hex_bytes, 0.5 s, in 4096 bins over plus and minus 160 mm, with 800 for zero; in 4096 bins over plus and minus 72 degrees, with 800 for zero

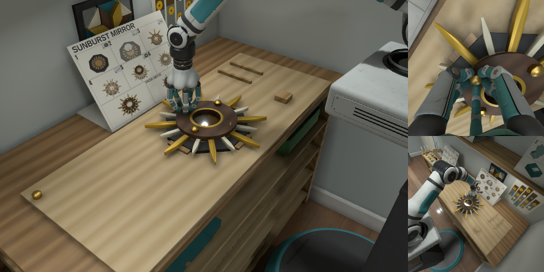R -61 674 1015, 0 100 0, 71 0 -71, 23, tips 0 -19 147, 18 -6 147, 11 15 148, -11 16 148, -19 -6 147. Base. Camera 743, 0 62 78, 100 -1 0

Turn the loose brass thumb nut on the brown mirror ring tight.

8057F98168077FDDC3F7D8008837BE74485779C77E75378F87975C7958BD837791800800800
